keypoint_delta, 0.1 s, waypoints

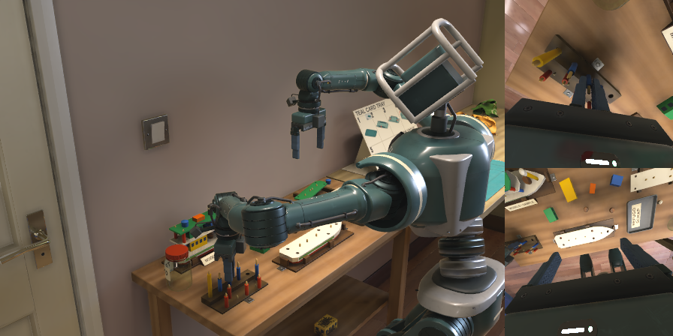R 158 517 1487, 0 100 0, 68 0 73, 110. L -79 768 1198, 0 100 0, 22 0 98, 12. Base. Camera 817, -1 36 93, 100 2 0

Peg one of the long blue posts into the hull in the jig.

L499501500499499489504499511 B500500500
